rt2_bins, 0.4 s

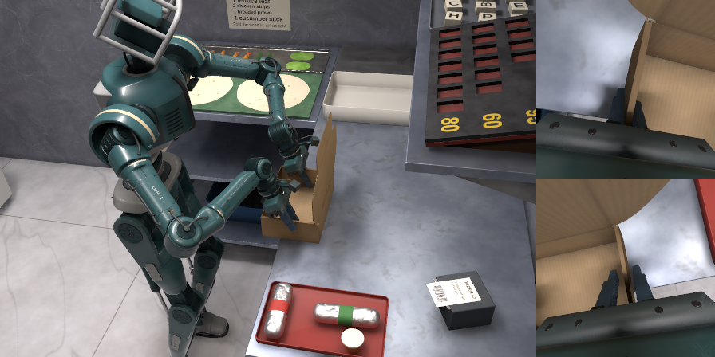R 480 -132 956, 45 -1 -89, -1 -100 1, 24. L 483 114 909, 43 -1 -90, -3 -100 0, 6. Base. Camera 768 -1355 2128, -22 75 -62, 97 23 -6

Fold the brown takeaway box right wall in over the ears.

0 128 127 158 127 127 127 199 128 128 129 128 128 128 241 128 128 128
